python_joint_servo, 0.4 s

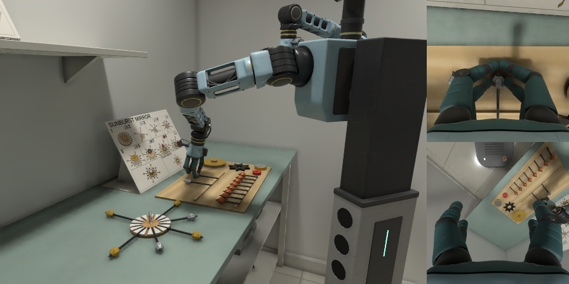R joints 114 10 -77 100 116 -102 5, 322 40 443, 0 0 -100, 0 100 0, 112, tips 19 -66 131, 19 66 131, -19 66 131, -19 -66 131. L joints 63 61 -96 89 -115 60 -4, 476 376 28, 12 13 -98, 74 -67 0, 0, tips 19 8 128, 19 -4 126, -19 -15 131, -19 17 131. Torso joints 764. Base. Camera -693 732 464, 91 -35 -24, -36 -93 1
right.servo_j([1.981, 0.178, -1.339, 1.737, 2.030, -1.783, 0.086])
right.gripper.move(0.112)
right.move_thumb(0.019, -0.066, 0.131)
right.move_index(0.019, 0.066, 0.131)
right.move_middle(-0.019, 0.066, 0.131)
right.move_ring(-0.019, -0.066, 0.131)
left.servo_j([1.107, 1.062, -1.672, 1.548, -2.014, 1.040, -0.073])
left.gripper.move(0.000)
left.move_thumb(0.019, 0.008, 0.128)
left.move_index(0.019, -0.004, 0.126)
left.move_middle(-0.019, -0.015, 0.131)
left.move_ring(-0.019, 0.017, 0.131)
torso.move(0.764)
base.move(0.000, 0.000, 0.000)

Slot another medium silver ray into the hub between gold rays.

left.servo_j([1.129, 1.092, -1.661, 1.590, -2.005, 1.072, -0.080])
left.gripper.move(0.004)
left.move_thumb(0.018, 0.010, 0.129)
left.move_index(0.019, -0.006, 0.127)
left.move_middle(-0.019, -0.005, 0.127)
left.move_ring(-0.019, 0.007, 0.127)
